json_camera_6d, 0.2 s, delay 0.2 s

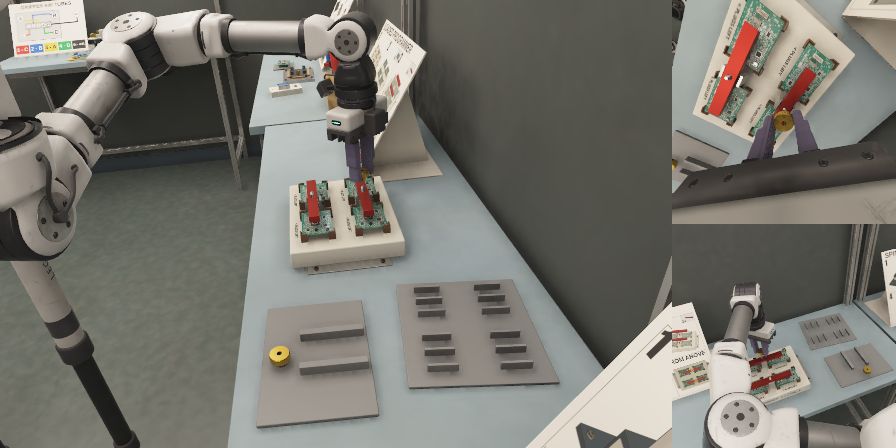R 45 -94 849, 9 85 52, 62 -45 64, 26. Base. Camera 474, -8 -85 -52
{"arm": {"position": [0.045, -0.094, 0.849], "rotation": [-0.779, -0.265, 0.568, 0.621, -0.455, 0.639], "gripper": 0.026}, "base": [0.000, 0.000, 0.000]}

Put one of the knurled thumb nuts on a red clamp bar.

{"arm": {"position": [0.046, -0.090, 0.854], "rotation": [-0.777, -0.268, 0.570, 0.623, -0.458, 0.634], "gripper": 0.015}, "base": [0.000, 0.000, 0.000]}
